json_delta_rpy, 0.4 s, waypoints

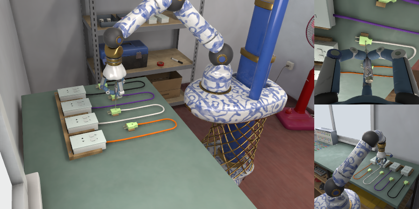R 571 3 93, -1 -4 -100, -94 35 0, 7, tips 0 -9 130, 9 6 130, -11 8 130. Base. Camera 831 964 686, -36 -76 -54, -92 40 5

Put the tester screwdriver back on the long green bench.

{"arm": {"position": {"x": -1.2, "y": -1.5, "z": -1.3}, "rotation": {"roll": 0.0, "pitch": 0.0, "yaw": -1.4}, "grip": 0.13, "thumb": {"thumb_x": -2.0, "thumb_y": 17.1, "thumb_z": -13.1}, "index": {"index_x": -30.8, "index_y": -12.0, "index_z": -35.0}, "middle": {"middle_x": 33.0, "middle_y": -17.0, "middle_z": -41.0}}, "base": {"forward": 0.0, "left": 0.1, "turn_left": 0.0}}
